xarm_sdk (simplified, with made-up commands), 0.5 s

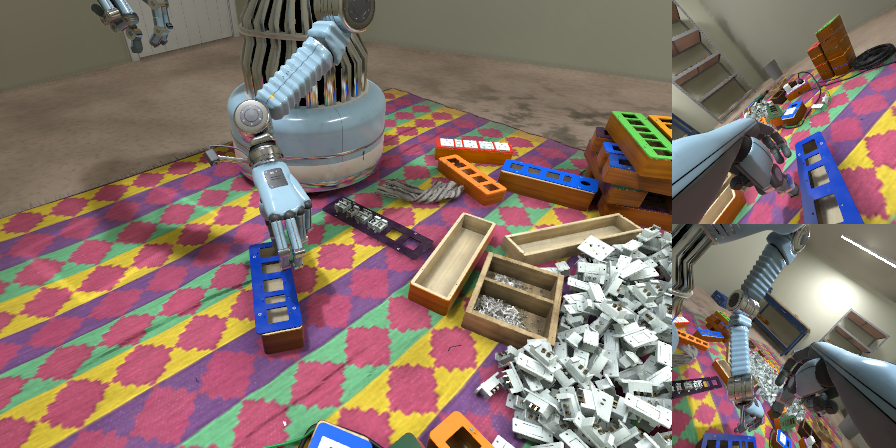R 501 -25 459, 0 32 -95, -17 94 31, 30, tips 16 66 127, 25 112 127, 6 112 128, -9 62 72, -20 60 63. L 553 235 131, 1 -2 -100, -63 -78 1, 46, tips 16 -60 129, 26 -122 127, 7 -122 127, -9 -63 71, -20 -60 63. Camera 994 545 591, -73 -33 -60, -41 91 0
right.set_servo_cartesian([500.9, -25.0, 459.3, 161.9, 3.3, -170.8])
right.set_gripper_position(234)
right.move_thumb(16.2, 65.8, 127.0)
right.move_index(25.5, 112.2, 127.4)
right.move_middle(6.4, 111.9, 127.6)
right.move_ring(-9.2, 62.5, 71.9)
right.move_little(-20.4, 60.3, 62.7)
left.set_servo_cartesian([552.9, 234.9, 130.5, 179.4, -1.2, -39.0])
left.set_gripper_position(361)
left.move_thumb(16.1, -60.0, 128.5)
left.move_index(25.7, -122.5, 127.3)
left.move_middle(6.9, -122.4, 127.3)
left.move_ring(-9.3, -62.8, 71.5)
left.move_little(-20.5, -60.4, 62.8)

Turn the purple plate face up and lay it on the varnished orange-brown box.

right.set_servo_cartesian([500.2, -30.7, 475.7, 161.9, 3.2, -170.7])
right.set_gripper_position(232)
right.move_index(25.2, 112.5, 127.8)
right.move_middle(6.4, 112.1, 127.7)
right.move_ring(-9.4, 62.8, 72.1)
right.move_little(-19.6, 60.2, 62.5)
left.set_servo_cartesian([495.0, 285.8, 124.4, 178.4, -1.5, -17.5])
left.set_gripper_position(417)
left.move_thumb(15.7, -54.6, 127.6)
left.move_index(25.7, -123.6, 127.2)
left.move_middle(6.8, -123.5, 127.2)
left.move_ring(-9.4, -62.8, 71.6)
left.move_little(-19.7, -60.1, 62.6)
